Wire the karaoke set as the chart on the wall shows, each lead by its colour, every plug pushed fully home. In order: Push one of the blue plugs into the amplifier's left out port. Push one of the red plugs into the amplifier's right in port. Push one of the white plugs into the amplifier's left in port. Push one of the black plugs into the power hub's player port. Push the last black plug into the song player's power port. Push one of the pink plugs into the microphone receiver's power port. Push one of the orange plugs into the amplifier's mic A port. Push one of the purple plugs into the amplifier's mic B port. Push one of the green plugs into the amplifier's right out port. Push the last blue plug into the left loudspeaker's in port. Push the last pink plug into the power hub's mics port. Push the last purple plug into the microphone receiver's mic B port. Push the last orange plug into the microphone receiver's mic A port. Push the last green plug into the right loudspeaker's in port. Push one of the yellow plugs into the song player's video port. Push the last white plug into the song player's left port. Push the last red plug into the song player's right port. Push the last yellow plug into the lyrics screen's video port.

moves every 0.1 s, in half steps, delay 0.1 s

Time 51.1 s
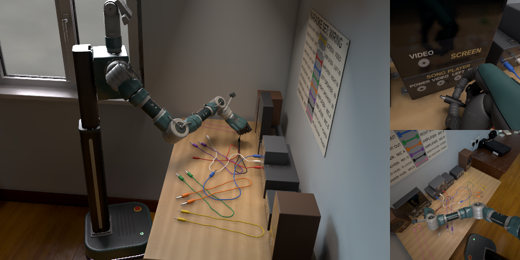C528 R567727685538585536568500426000t518536606i518556608m507545562r490543555l478542550e479699622

R456424423497534503500t502519488i504482488
R460434413497536503500t503521486i505480485e499488462
R463442407497538503500e498486460
R469450400497540503500t502521486e497486462
R476462395499542504500e494488465
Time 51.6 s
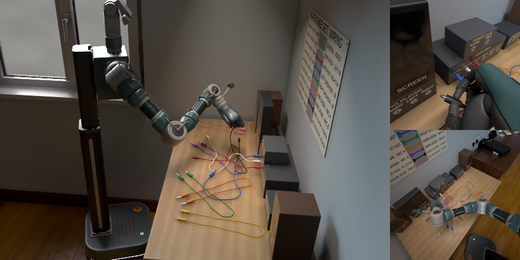C528 R558711662546586521541500409000t518536606i519556608m507545562r490543555l478542550e478697612

R486474390499544504500e494490465
R497490387499544504500e494490471
R514508392499544504500e497492479
R532526402497542503500t502520487i504481486e504492493
R554546422499534501500t502518489i504482488e514494515
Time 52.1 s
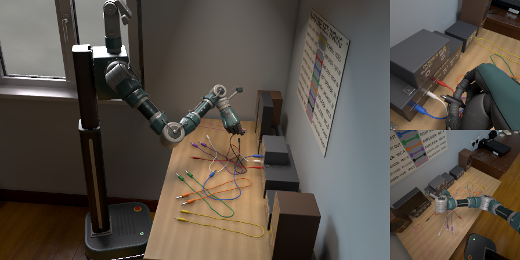C528 R560711633547588502504500400000t518536606i519556608m507545562r490543555l478542550e477694606

R564554447499524501500e518492527
R554548473500512500500t502520487i504481486
R536530490t502521486i504480484
R515514498499500499500
Rt502520487i504481485
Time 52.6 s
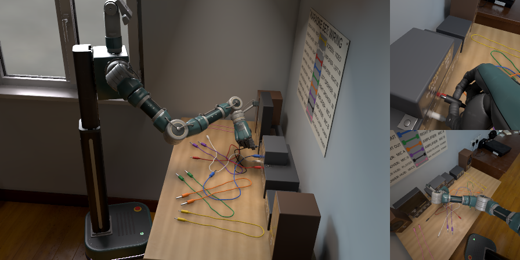C528 R572721625547588496492500400000t518536606i519556609m507545562r490543555l478542550e480693611

Rt501516491i503484489
Rt500511494i502488492m500501499r499501499
R501500501t500509495i502490493
R506502500500500497500
R510504498m500499501r500500501
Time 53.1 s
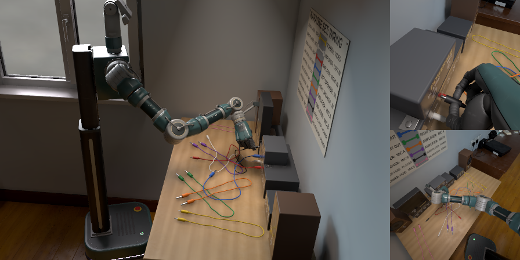C528 R573721624547588496492500400001t517536606i519556608m507546561r489544555l478542550e481693611

R510502498
R508496500
R506494500
R504494501
R503492503
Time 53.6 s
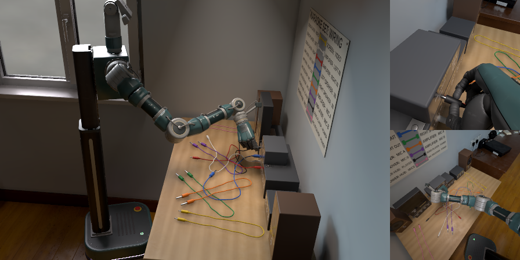C528 R575721624548588496492500400000t517536606i519557608m507545562r490543556l478542550e482692612

R503492503t501510495i502488493
R503494503t501512494i502486491l501500501
Rt502515492i503484489
Rt502517490i503483487
Rt502518489i503481486
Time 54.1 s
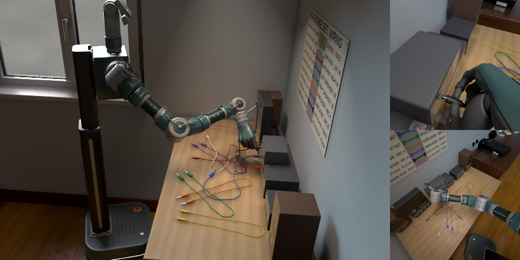C528 R576721624548588496492500400000t517536606i519557609m507545562r490544556l478542551e482692613

R500494503t503520488i504479484
R502490504500500497500
R502488504
R504488504500500494500
R510490504500500492500
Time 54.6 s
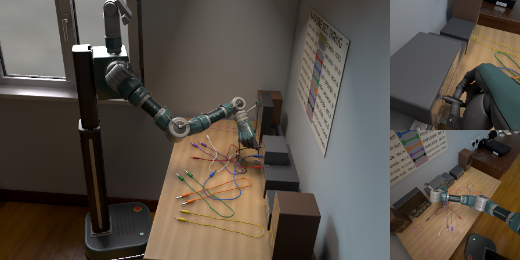C528 R576720624549587496492500400000t516536606i518557609m507545562r490544556l478542551e482692613

R513492504498498490500
R516494503498498490500
R517494502499498489500
R519494503501500490500
hold
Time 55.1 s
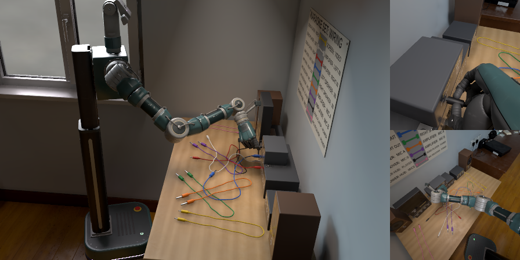C528 R578720624555583495492500400000t514537606i518557609m507545562r490544556l478542551e482692613

Rt506520487i505479484
R509494502500498497500
hold
hold
R503496503t504513493i503486491
R496498502t501502499i501497499
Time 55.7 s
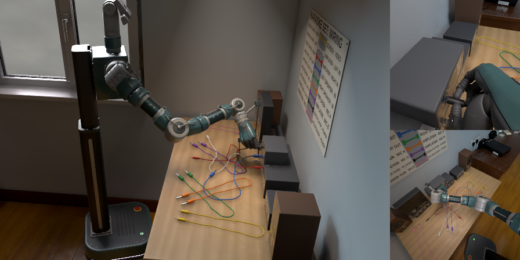C528 R578720624556583495492500400000t514537606i518558609m507545562r490544556l478542551e482693613

Rt500499500i500501500
R496498502t500498500i500501500
R492492503t499497501i499502500
R480482504t500497501i500502499
R463466505500496500500t501493501i499508499m500499503r500498502l500499502e490498472
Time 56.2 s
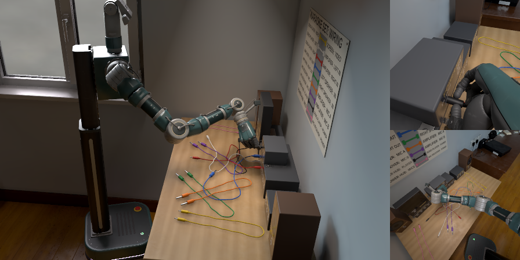C528 R577718624556583496492500400004t513534606i518560609m507545562r490544556l478542551e481693612

R451452507500490500500t502495500i499506499m500499506r500499503l501498503
R446450506499482501500t503497500m500500506r500498506l501498505
R451460507499478501500i500500499m500500506r500500504l500499503
R471476506m499500506r500500504
R489490503500494500500t501500500r500500502l500500502
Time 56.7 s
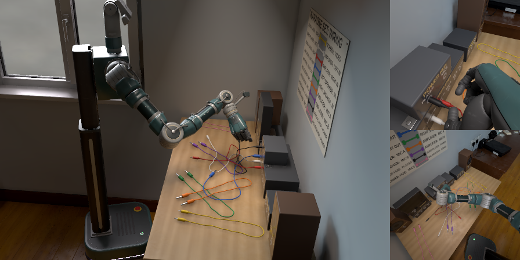C528 R566708625556583503505500400011t517529607i517566608m506544571r490542562l478540556e475693601

Rr500500502
Rm500500501r500500502
Rl501500502 B500499501
Rr500499501 B499498508
B497496522
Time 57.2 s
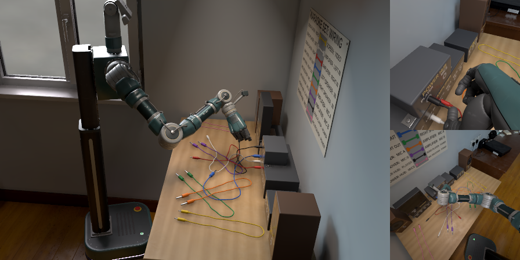C528 R566708626556583504507500400011t517529607i517566608m506543574r490541565l479539559e475693601

Rr500499501l500500501 B495494538
B494491553
B493489563
B492488570
B492487573
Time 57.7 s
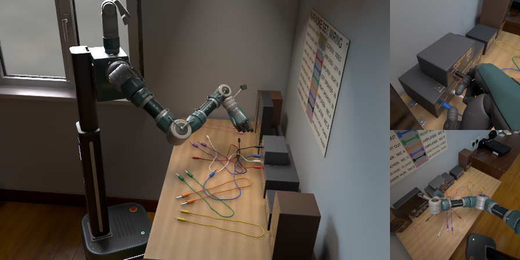C528 R570708655554583514526500403011t517529607i517566608m506543574r490540566l478539560e486693613

R496498502 B492487573
B493488568
B494490560
B495492548
B496495534
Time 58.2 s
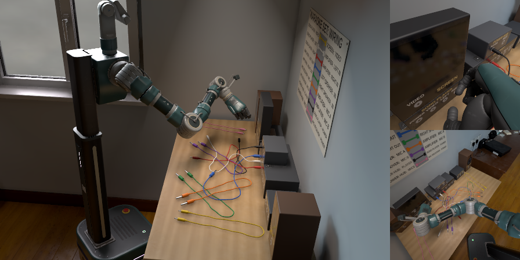C528 R568708690549583526547500412011t517529607i517566608m506543574r490540566l478539560e496693630

B498497517
hold
hold
hold
hold
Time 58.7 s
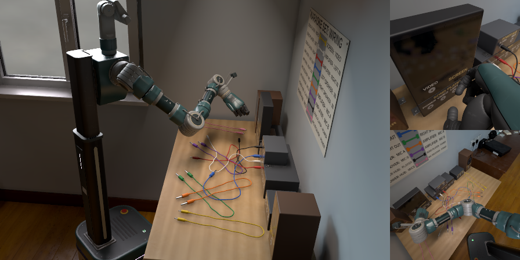C528 R567708694548583528550500413011t517529607i517566608m506543574r490540566l478539560e497693632

R493498499500498500500
R476492494500482500500
R457490491500464500500
R453500490499452501500
R457516494499446501500
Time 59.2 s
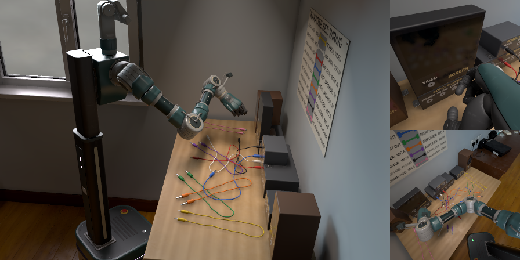C528 R560708693541583537567500426011t517529607i517566608m506543574r490541566l478539560e495693620

R469534499499444501500e480478409
R479550500497442500500e481472413
R490568502497442500500e481472426
R500582503499444501500
R514598502500448500500
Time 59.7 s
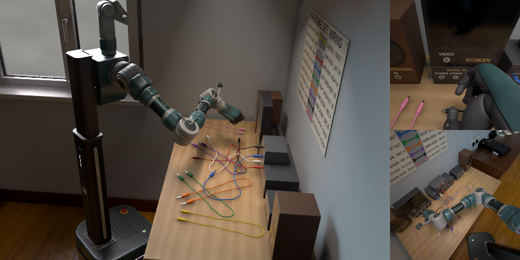C528 R555723694517585551595500469011t517529607i517566608m506543574r490540566l478539560e490687601

R526606501500452500500
R528590499500470500500
R524562497500486500500
R511532499
hold
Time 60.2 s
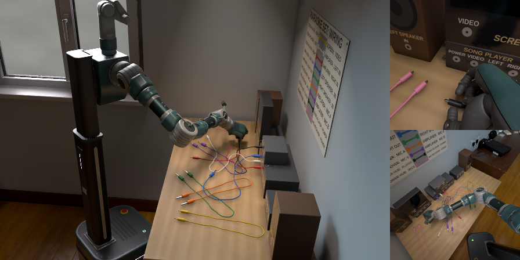C528 R561742694503585553600501493011t517529607i517566608m506543574r490540566l478539560e489689601

hold
hold
R507514495500500497500
R512528492
R510534492
R503528497
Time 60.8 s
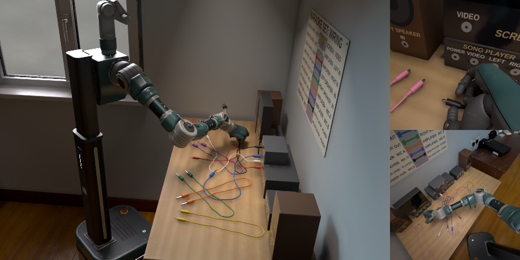C528 R563746693504585553600500493011t517529607i517566608m506543574r490540566l478539560e488691602

R497524500e499506507
R497518500e500504506
R499510501e502504504
hold
Rm500500501
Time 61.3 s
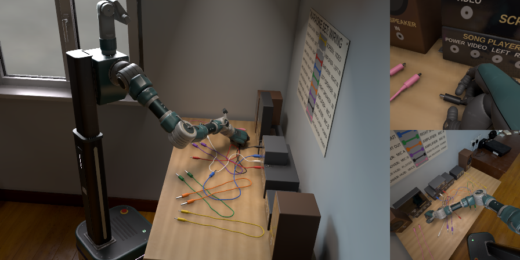C528 R563751693505585553600499493011t518529606i517566608m506543574r490540566l478539560e488692603

Ri500499500
hold
Rt500503500i501496500
R497500500t500505500i501495500
Ri501495500
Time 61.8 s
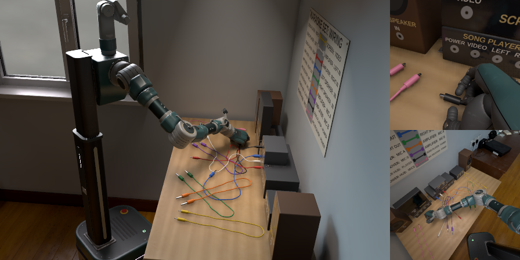C528 R563751693504585553600499492008t518530606i518564608m506543574r490540566l478539560e488692603

Ri500495500
Ri500495500
Rt499501500i500495500
Rt499499500i500499499
Rt501507496i502492495m500500498r500500498l500500499
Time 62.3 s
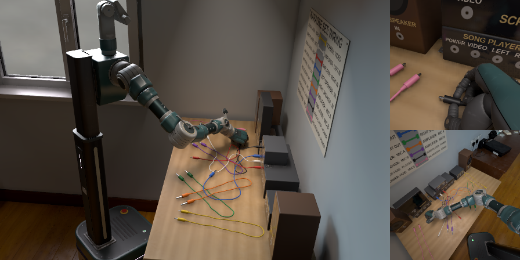C528 R563751693505585553600499492002t518533606i518558608m506543574r490540566l478539560e488692603

Rt502515491i503486490m500500497r500500497l501500497
R497496500t503519488i504482488m500500497
R497486500t502516491i503485491m500500497r500500497l501501497
R497464500500506500500t501513493i502487493m500500497r500500497
R496426504500518503500t500508496i502491496m500500497l500500498
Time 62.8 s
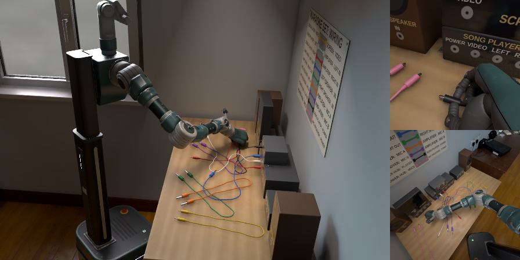C528 R563749693505585553600500492000t519535605i519557607m506543570r490540562l479540556e488691602

R493400507500532506500m500500497r500500497l500500498
R492404512502546507500t500510495i501490494m500500497l500500498
R491426513502554507500t501512494i502488493m500500497r500501497l500501498e514514545
R492444515503556508500t501514492i503486491m500500497l500501498
R495460514503556508500t502516490i504484490m500501498r500501498l500501498
